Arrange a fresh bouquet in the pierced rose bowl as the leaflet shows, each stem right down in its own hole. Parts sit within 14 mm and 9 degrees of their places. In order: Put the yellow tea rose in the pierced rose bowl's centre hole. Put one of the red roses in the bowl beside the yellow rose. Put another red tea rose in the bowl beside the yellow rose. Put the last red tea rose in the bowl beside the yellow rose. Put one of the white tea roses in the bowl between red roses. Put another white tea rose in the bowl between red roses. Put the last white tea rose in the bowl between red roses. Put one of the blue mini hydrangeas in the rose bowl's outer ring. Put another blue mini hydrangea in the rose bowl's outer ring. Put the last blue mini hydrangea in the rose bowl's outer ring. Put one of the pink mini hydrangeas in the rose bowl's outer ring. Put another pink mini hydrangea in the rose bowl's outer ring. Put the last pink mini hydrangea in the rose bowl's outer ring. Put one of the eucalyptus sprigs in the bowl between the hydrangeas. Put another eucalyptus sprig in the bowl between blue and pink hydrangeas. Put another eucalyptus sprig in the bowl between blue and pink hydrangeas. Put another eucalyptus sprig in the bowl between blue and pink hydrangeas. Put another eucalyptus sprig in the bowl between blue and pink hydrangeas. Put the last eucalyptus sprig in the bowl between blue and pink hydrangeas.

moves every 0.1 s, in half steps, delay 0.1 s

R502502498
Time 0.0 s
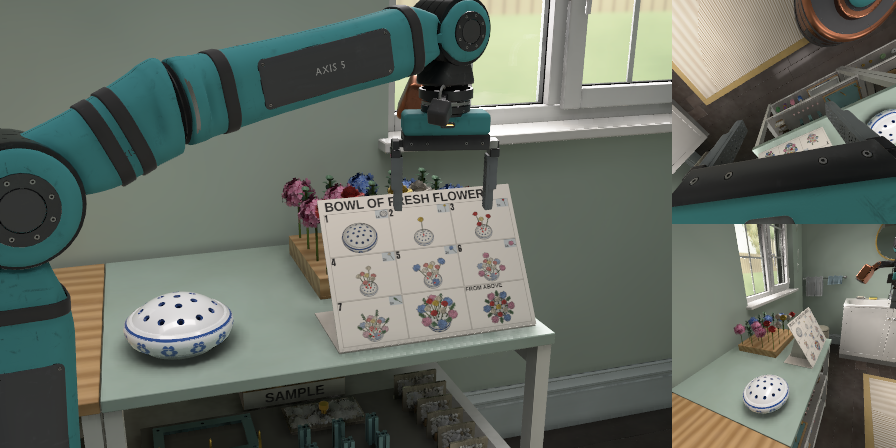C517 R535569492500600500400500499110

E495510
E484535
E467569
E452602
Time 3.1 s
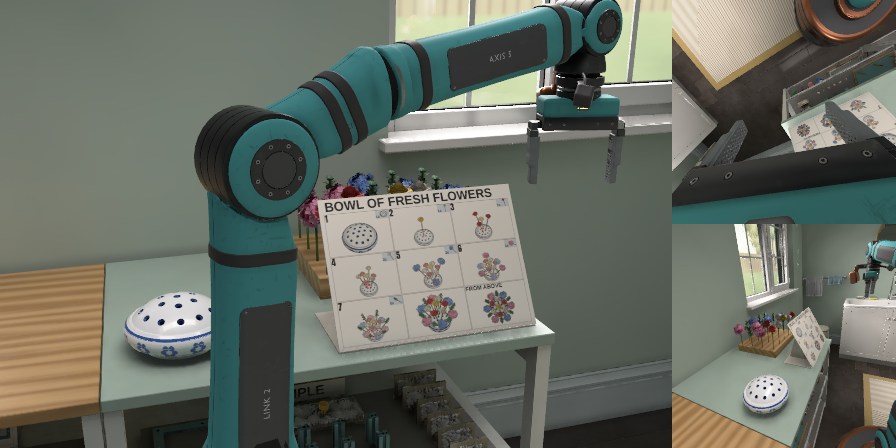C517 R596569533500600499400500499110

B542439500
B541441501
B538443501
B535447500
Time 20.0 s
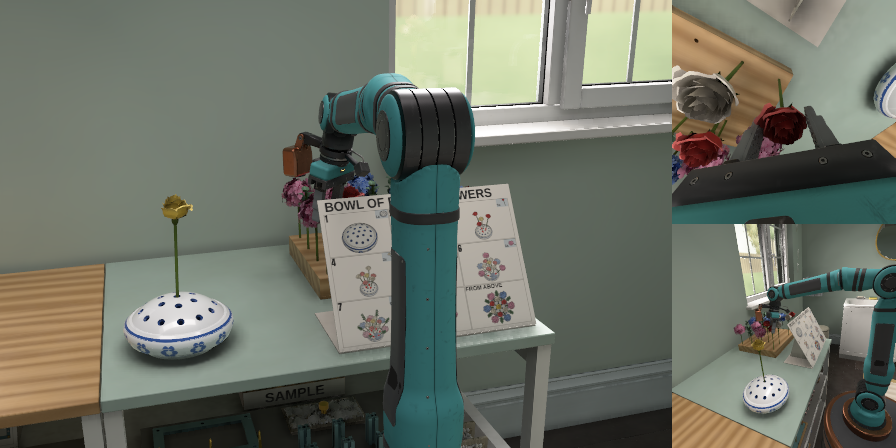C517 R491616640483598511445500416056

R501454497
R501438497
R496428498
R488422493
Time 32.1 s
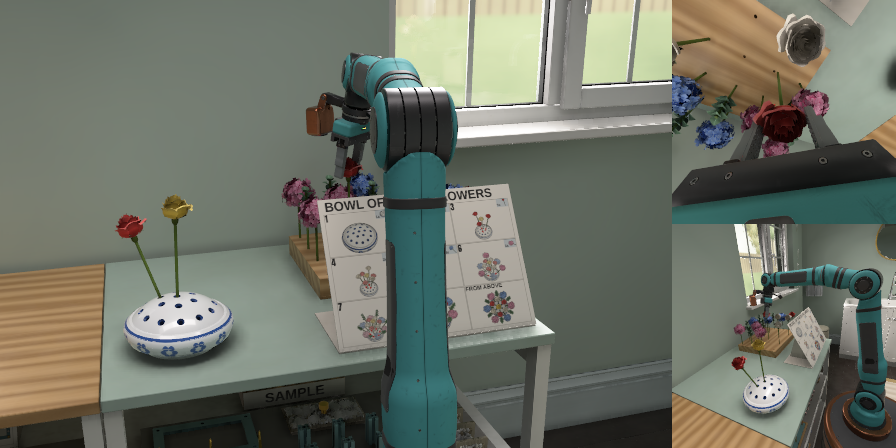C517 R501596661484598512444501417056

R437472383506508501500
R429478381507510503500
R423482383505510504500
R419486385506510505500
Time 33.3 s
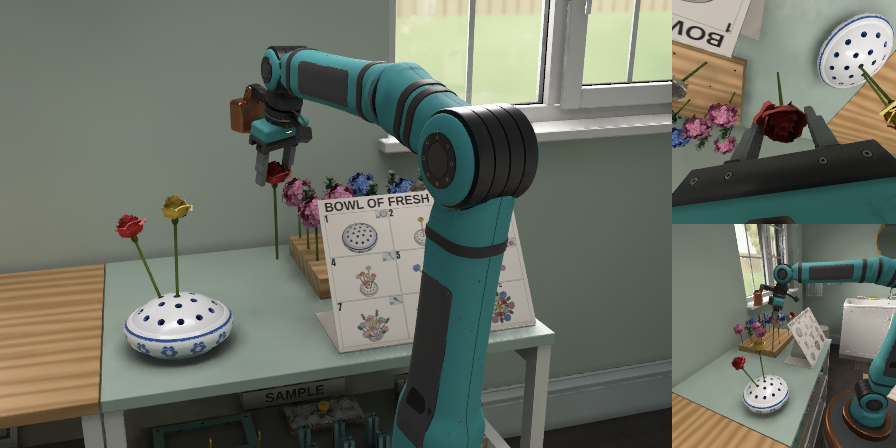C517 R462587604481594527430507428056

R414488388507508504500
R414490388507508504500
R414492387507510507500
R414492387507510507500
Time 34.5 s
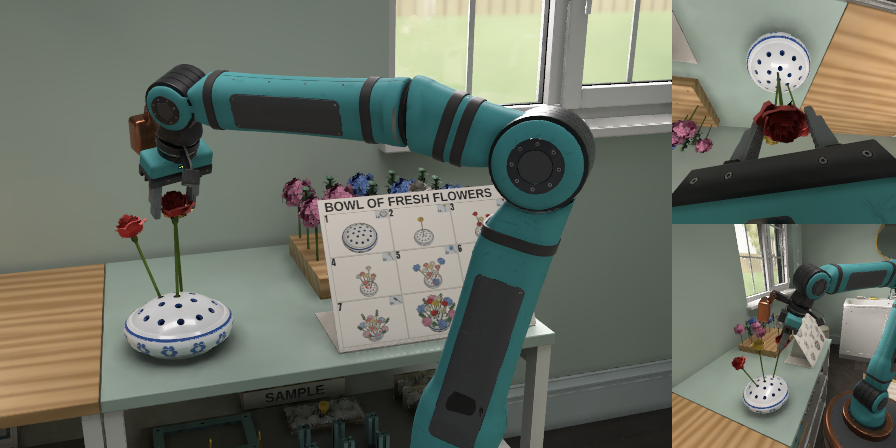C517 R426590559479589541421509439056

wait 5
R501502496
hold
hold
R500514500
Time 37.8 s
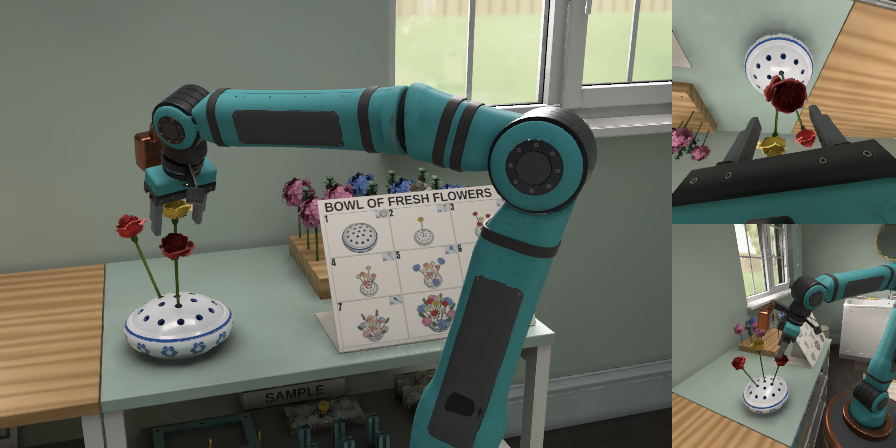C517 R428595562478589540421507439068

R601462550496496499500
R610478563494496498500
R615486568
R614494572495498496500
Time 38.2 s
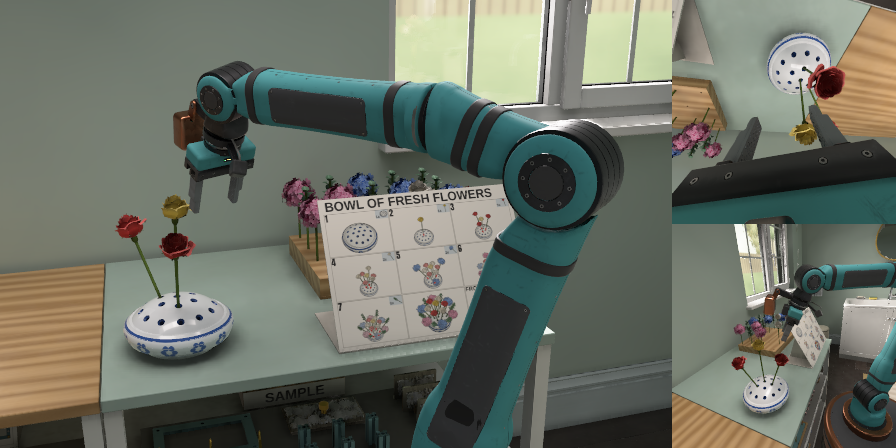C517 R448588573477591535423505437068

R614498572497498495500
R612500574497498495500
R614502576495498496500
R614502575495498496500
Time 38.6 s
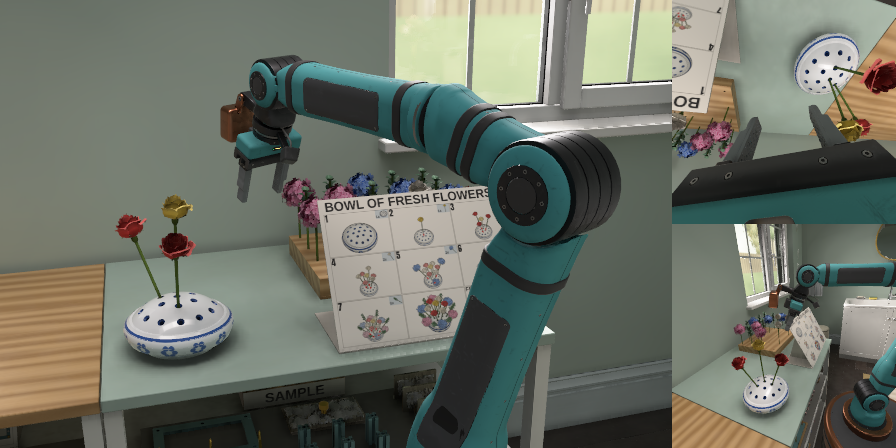C517 R467588585478592532424505435068

R614502576495498496500
R614504576497498495500
R615504578497498495500
R616504577497498495500
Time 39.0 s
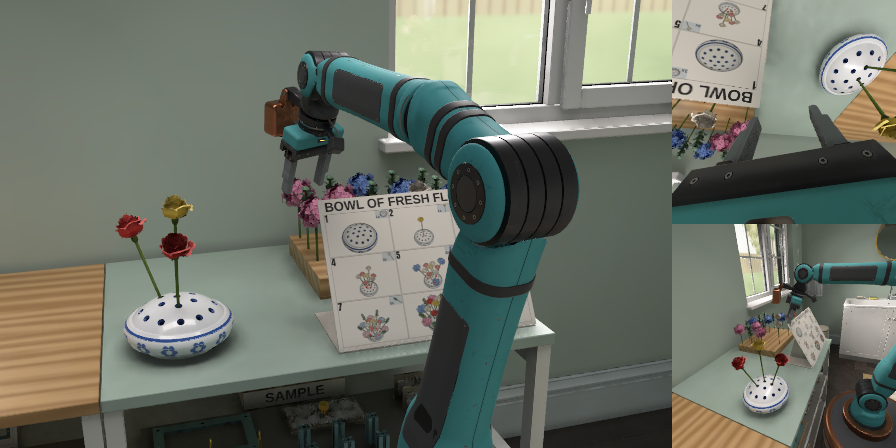C517 R486588598479593529425504434068

R615504578496498496500
R616504577496498496500
R616504578494496495500
R616506578
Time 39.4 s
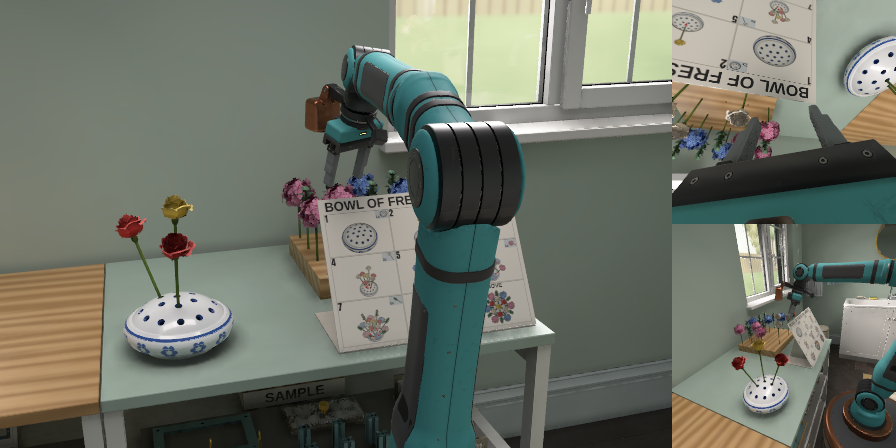C517 R506588612480594526427503432068

R615508576494498495500
R616508576496498496500
R615508576494498495500
R617510578494496494500
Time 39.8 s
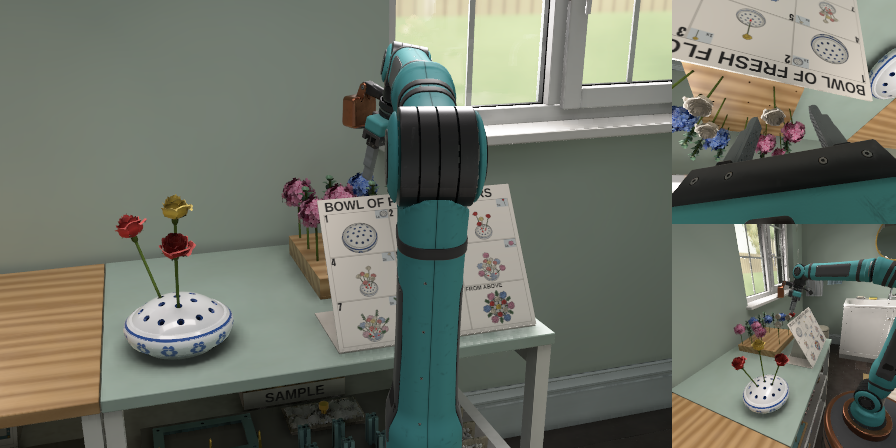C517 R525589625481596522428502431068

R616510578
R616510579496496496500
R615510577496498496500
R615510577494498494500
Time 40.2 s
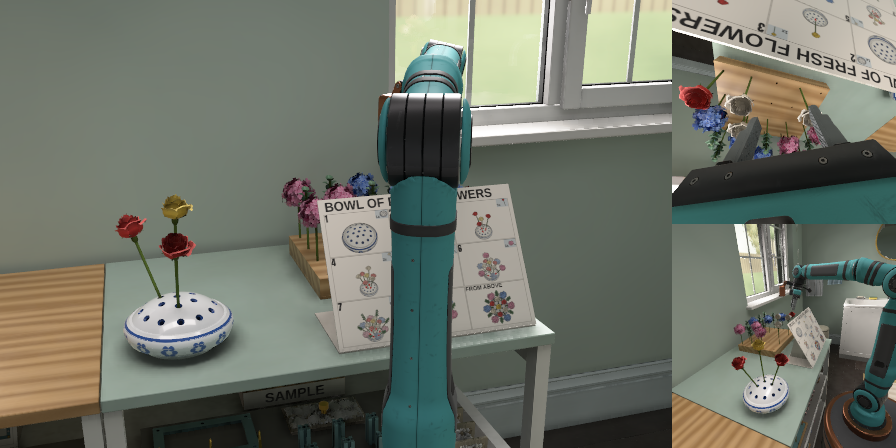C517 R545590638482597519430501429068

R613514577494498494500
R613516577494498494500
R610522575496496496500
R598532569496498496500
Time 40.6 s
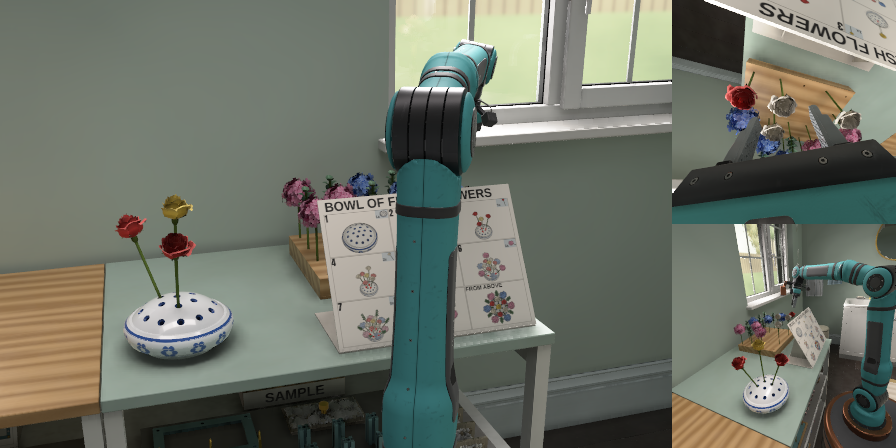C517 R564592652484598516431500428068

R580542559497498497500
R551542542497498497500
R526536525
R510522510
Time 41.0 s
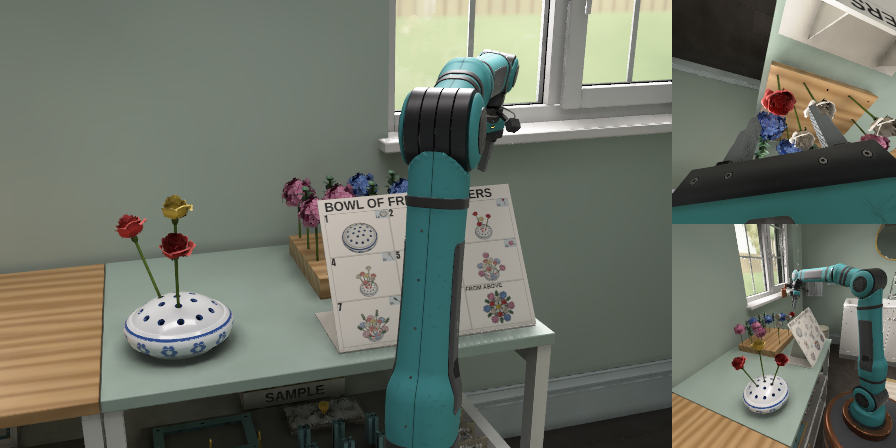C517 R575599661485598513432500427068

hold
hold
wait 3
R496500498
hold
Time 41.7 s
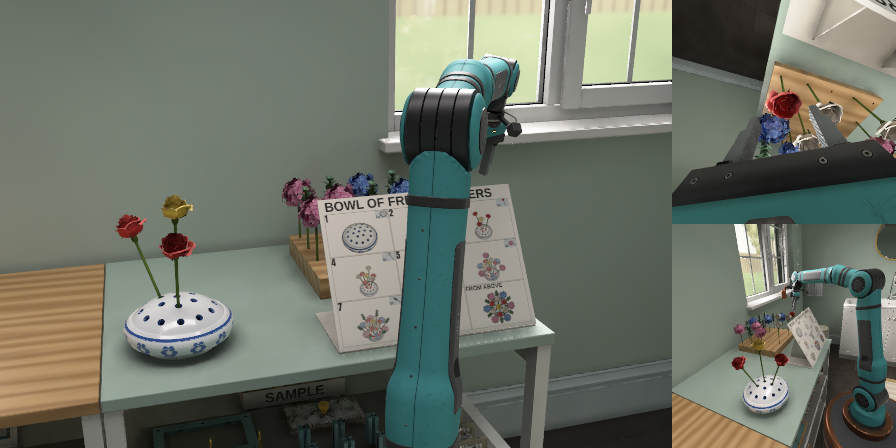C517 R575600661486598514432500427068

hold
hold
hold
R496516501500500500508
R490536504
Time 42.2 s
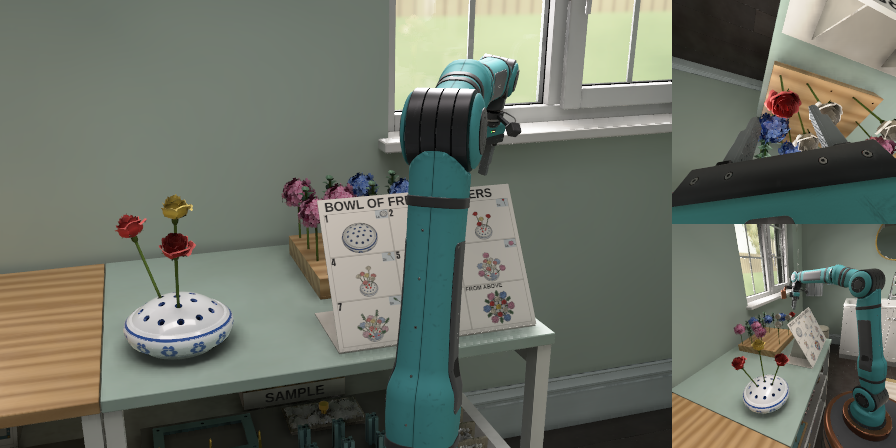C517 R575600661486598514432500427069

R486562508
R484578509
R487572507
R491554505
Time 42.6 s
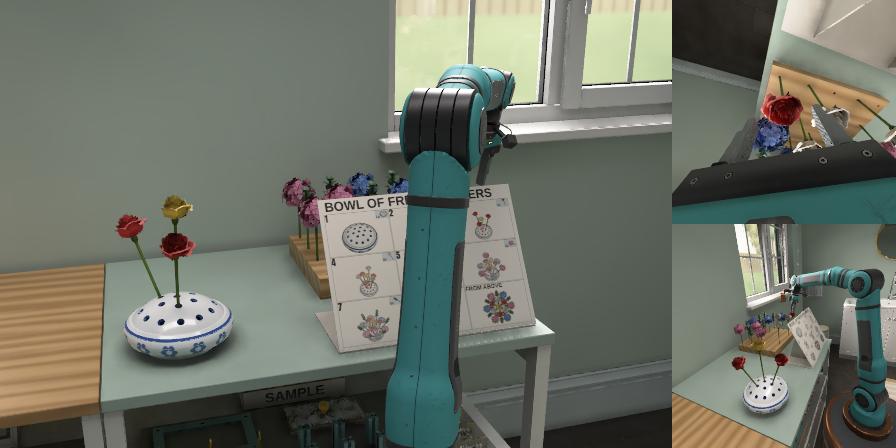C517 R573610663486598513432500427076

R494528503
hold
hold
hold
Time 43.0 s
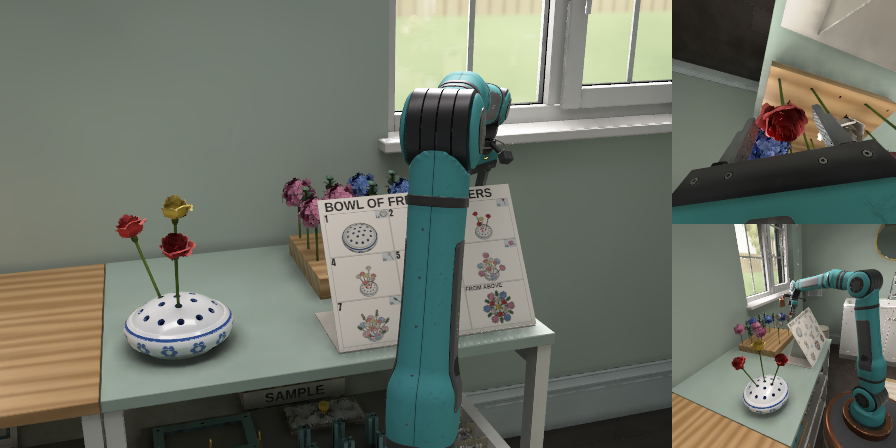C517 R572616664486598513432500427076

R497500497500500500478
hold
hold
R500500497
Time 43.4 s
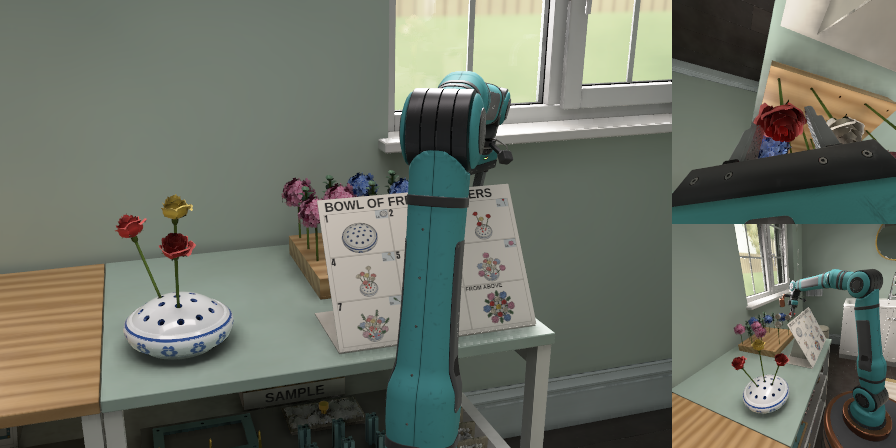C517 R572616664486598513432500427057

R500496497
R500482497500500500497
R499464499500500500497
R499444499500500500497
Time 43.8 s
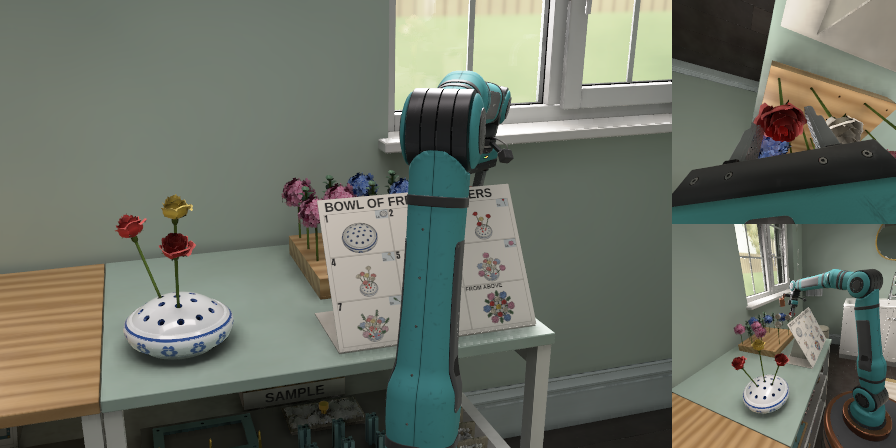C517 R572613664486598513432500427057

R499432496
R493422490500502500500
R485422475499504499500
R468428451494508497497
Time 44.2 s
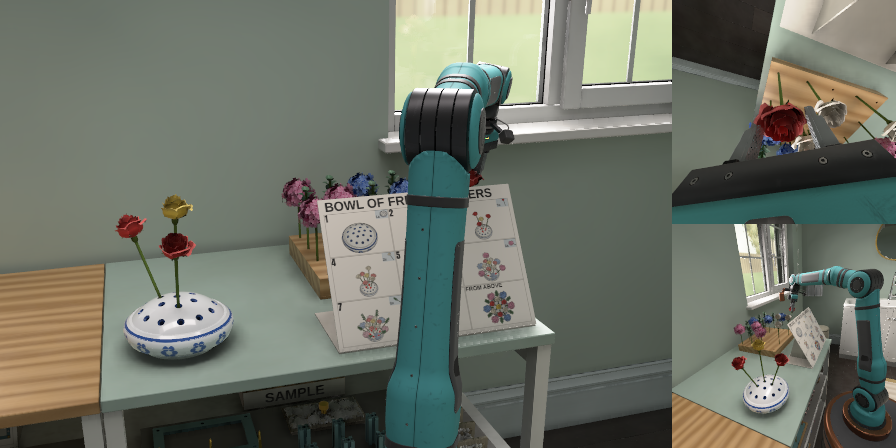C517 R572603663486598513431500427057

R449440429490512498500
R426454413487514498497
R408466409489516500497
R390478416489518500497
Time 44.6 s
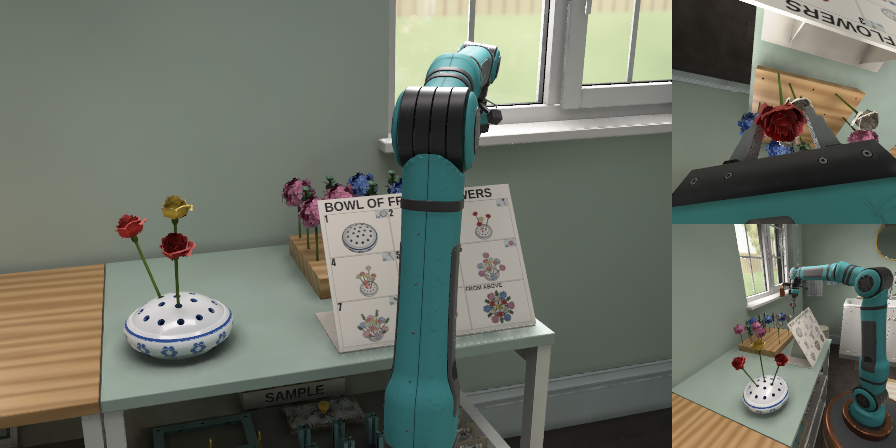C517 R563592652488599509427497432056

R378482426490518502497
R373486437490518505497
R368488444492518507497
R367490447494518505497
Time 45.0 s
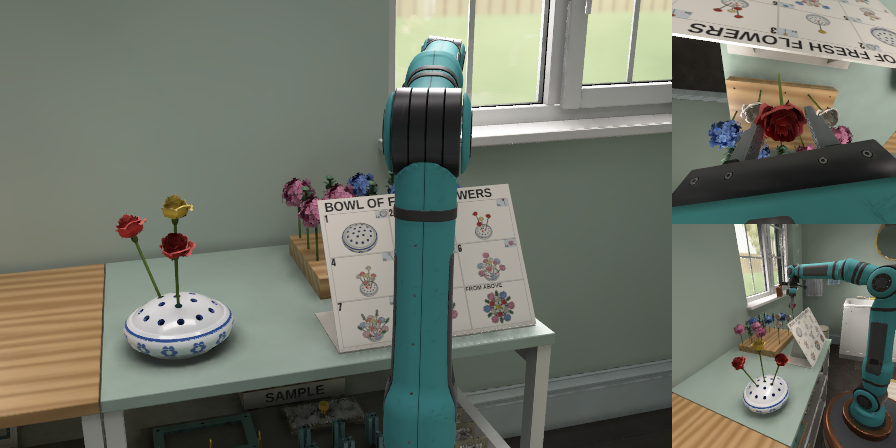C517 R540589638487599504419492442056

R367490449494518505497
R365490450494518506497
R365490452494518506497
R364490451494518506500
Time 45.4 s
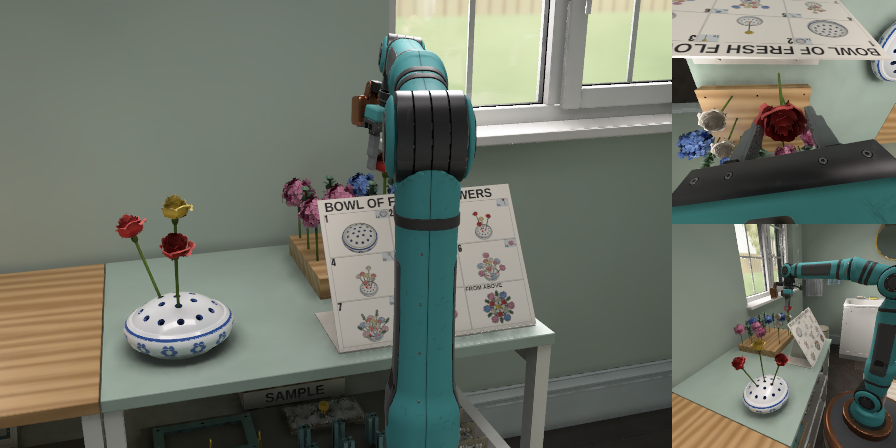C517 R517587630485599503413488452056

R364490452494518506500
R364490449494518508500
R364490450494518508500
R365490450492518507500
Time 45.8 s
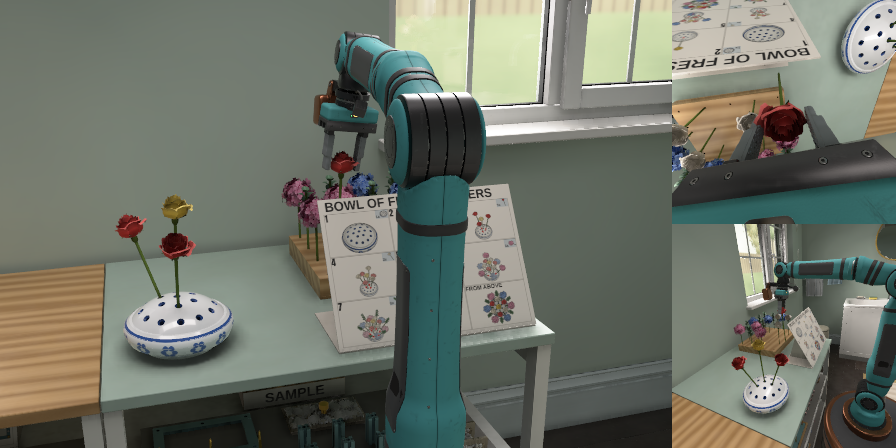C517 R494586622483598501409484462056

R365490450493518506500
R365492450493518506500
R364492448494518506500
R363494448494518506500
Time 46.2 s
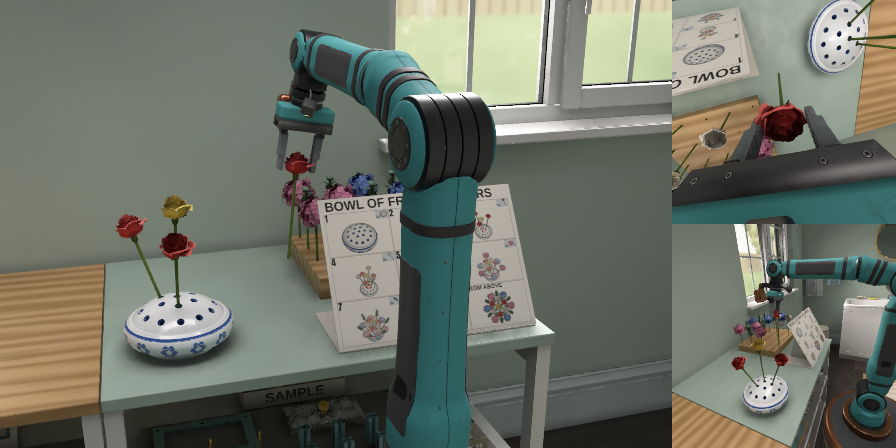C517 R471584613480598499406481473056

R365496448492518506500
R365502448492518506500
R370510450492516506500
R387526453495514505497
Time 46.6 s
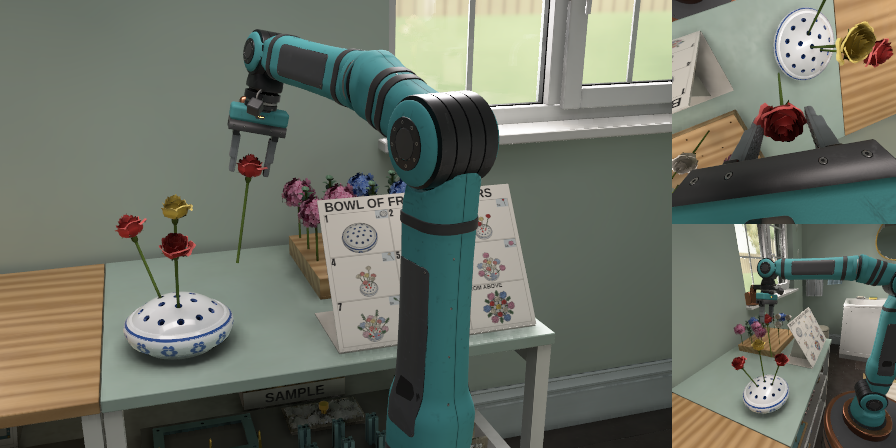C517 R448584605478597497404477484056

R411536461495510505497
R444542471497506504500
R468536482
R485526490500502502500
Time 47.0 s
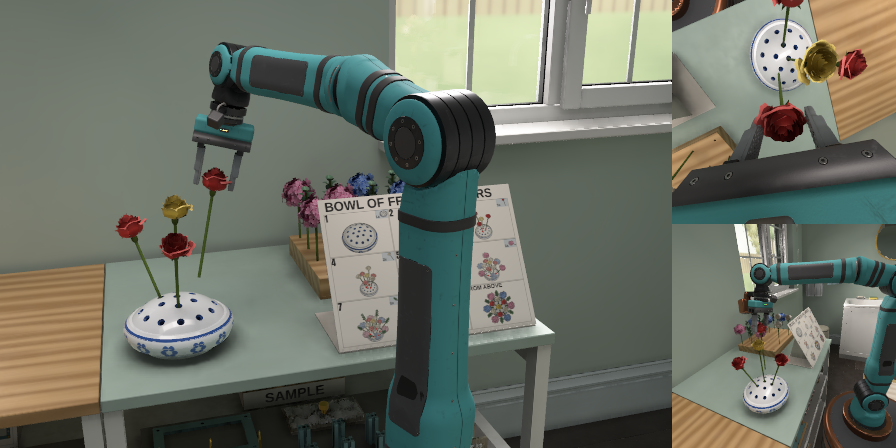C517 R436590599476597497404476488056

hold
hold
hold
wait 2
R504500496
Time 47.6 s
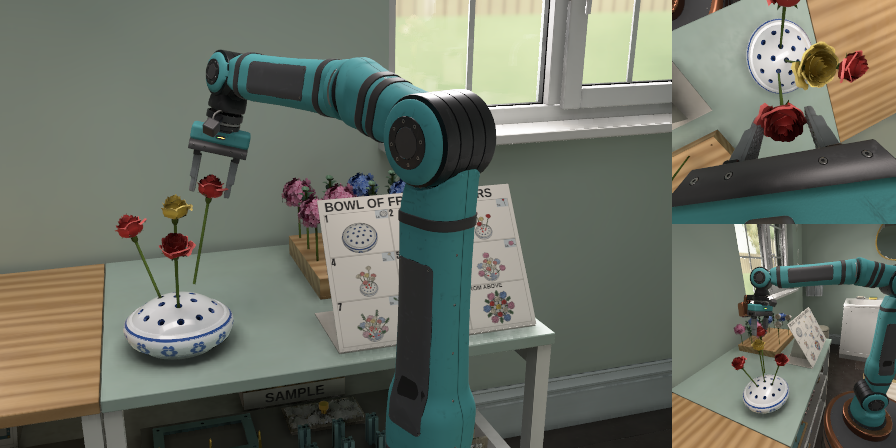C517 R435591599475597497404475489056

hold
hold
hold
hold
R498512496
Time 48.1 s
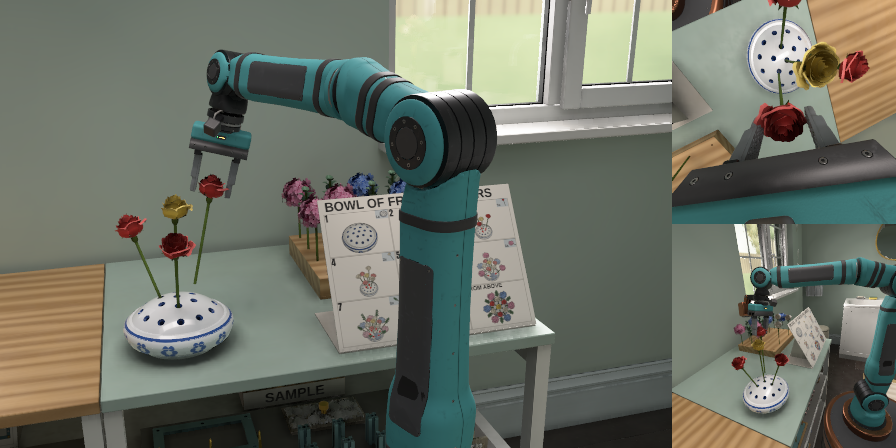C517 R436591599475597497404475489056

R497524492500500502500
R495536489
R493540489
R491546487
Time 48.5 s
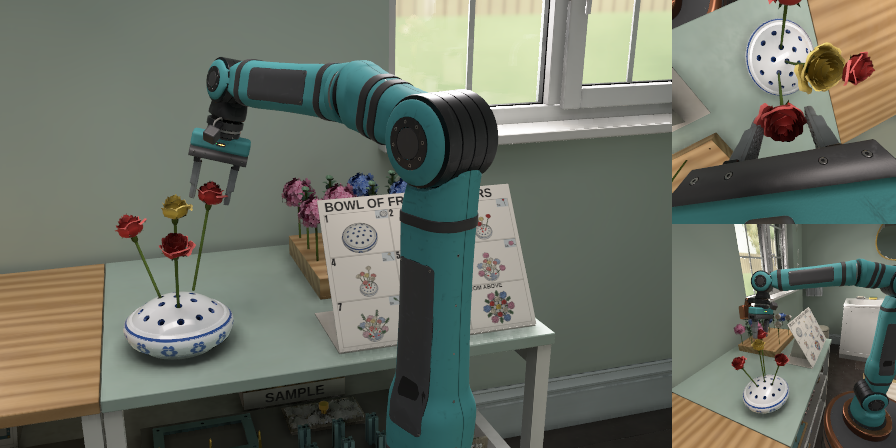C517 R435596598475597497404474489056

R489552487
R492550485
R493542487
R495528489
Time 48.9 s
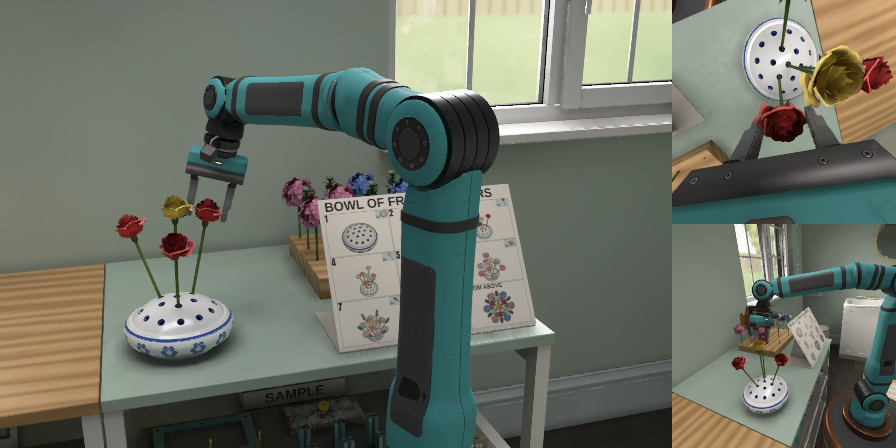C517 R433605596475597496404474489056

R497518494
R498510496
hold
hold
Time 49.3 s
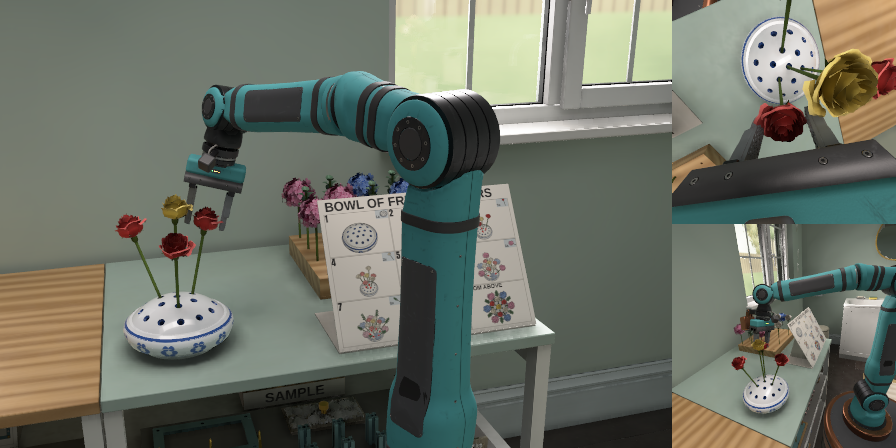C517 R433607596474597497404474489056

R500502498500500500512
hold
hold
R502500496
R502496496
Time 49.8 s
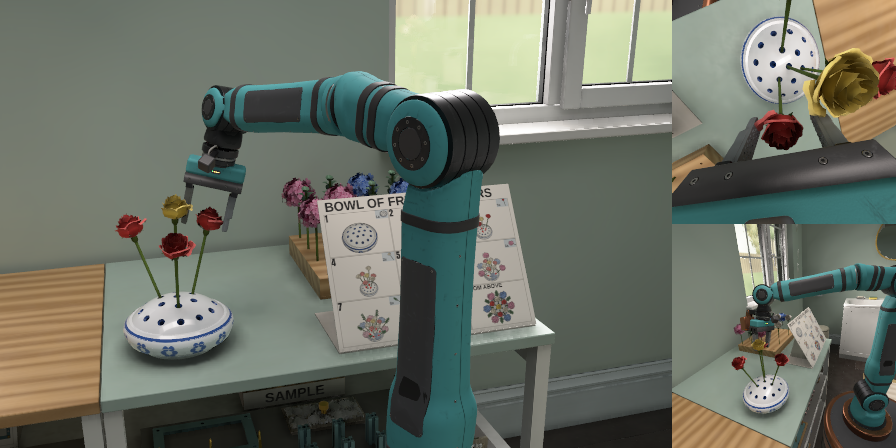C517 R433607596474597496404474489068

R506484501
R509468505
R517448512
R526434519502500498500
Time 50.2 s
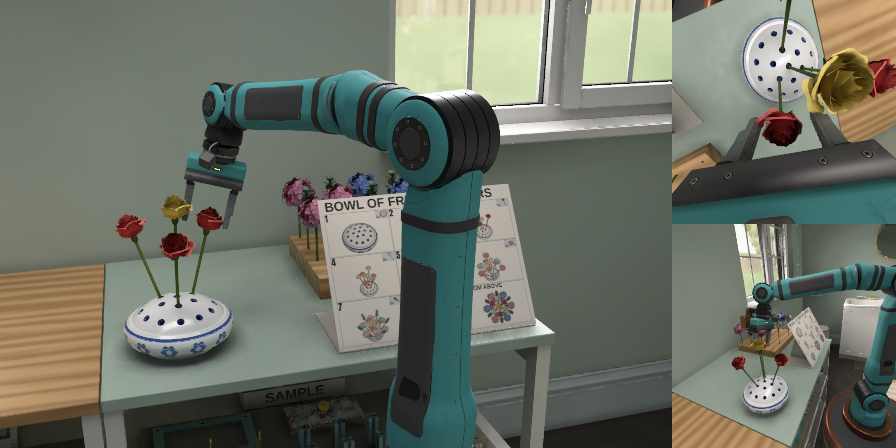C517 R433605596475597496404474489068

R547434529504500496500
R568446540507500495500
R593462551507500493500
R608476559509500491500
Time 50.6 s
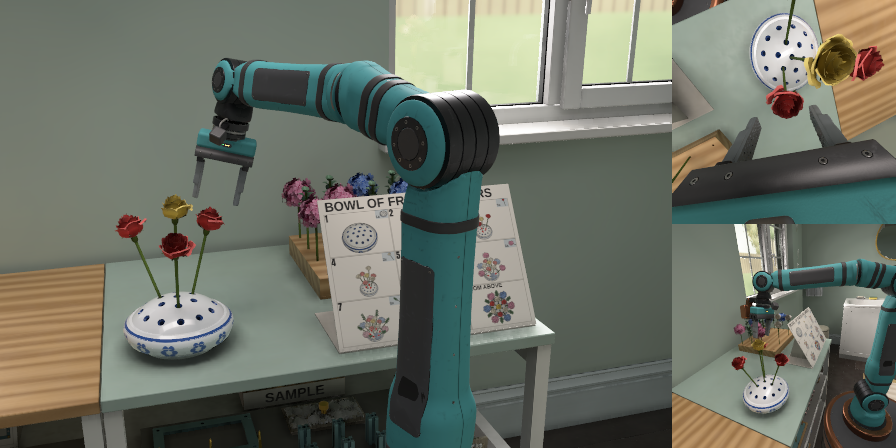C517 R442593602476597499404476489068

R618486562509502489500
R621494563511502489500
R623500563512502487500
R623502565512500487500
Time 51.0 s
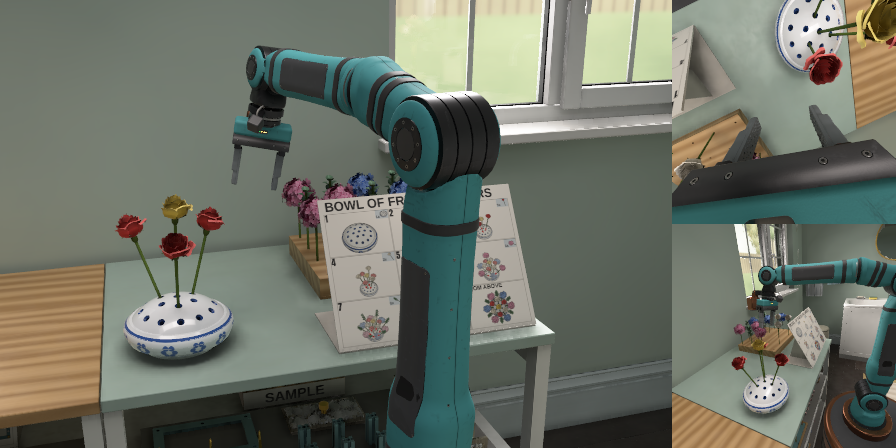C517 R461591613481598504402482488068

R623504565512500487500
R623506563512500487500
R623508564512502487500
R623510564512502487500
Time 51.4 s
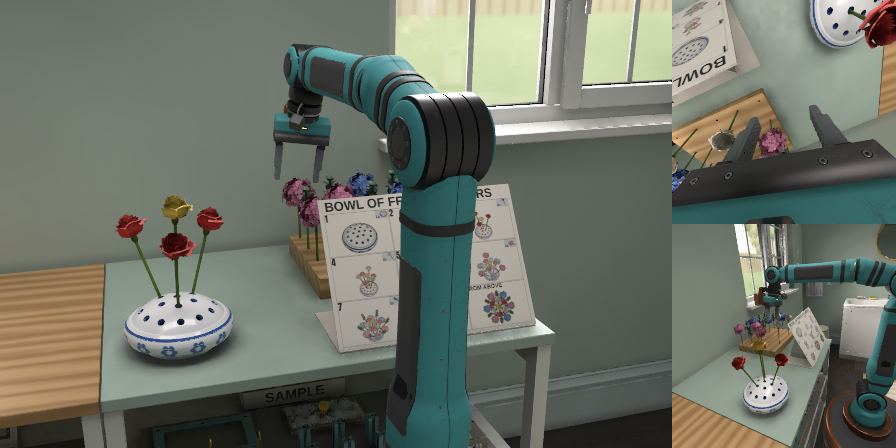C517 R482591624488599510401489487068

R623514566512502487500
R619520565511500489500
R606530559509500489500
R586538551509500491500
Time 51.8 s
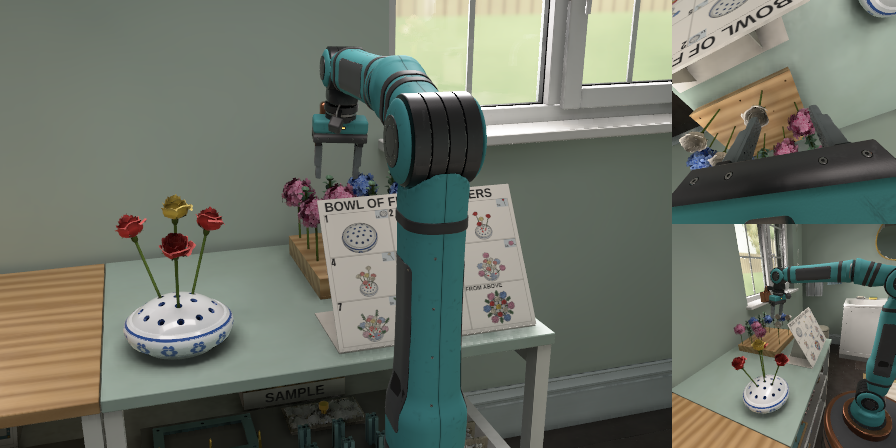C517 R500593634493599516401495488068

R558540537
R535536525505502495500
R515524512
R506512503
